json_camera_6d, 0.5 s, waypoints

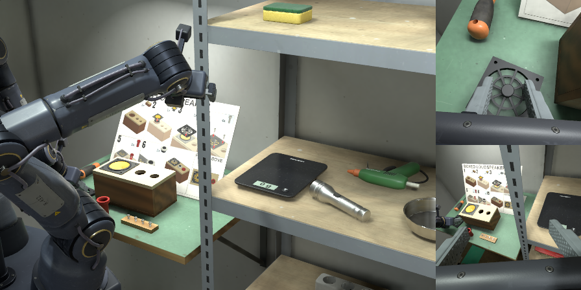R -71 -107 1274, 7 12 99, 99 12 -9, 110. L -431 130 1898, 27 44 86, 92 13 -36, 42. Base. Camera 876, -2 -92 -39
{"right": {"position": [-0.071, -0.107, 1.274], "rotation": [0.128, -0.986, 0.110, 0.989, 0.118, -0.089], "gripper": 0.110}, "left": {"position": [-0.431, 0.130, 1.898], "rotation": [0.269, -0.890, 0.368, 0.923, 0.130, -0.362], "gripper": 0.042}, "base": [0.000, 0.000, 0.000]}

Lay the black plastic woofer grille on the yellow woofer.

{"right": {"position": [-0.070, -0.107, 1.275], "rotation": [0.127, -0.986, 0.109, 0.989, 0.118, -0.089], "gripper": 0.110}, "left": {"position": [-0.431, 0.130, 1.898], "rotation": [0.271, -0.889, 0.368, 0.923, 0.130, -0.363], "gripper": 0.006}, "base": [0.000, 0.000, -0.001]}
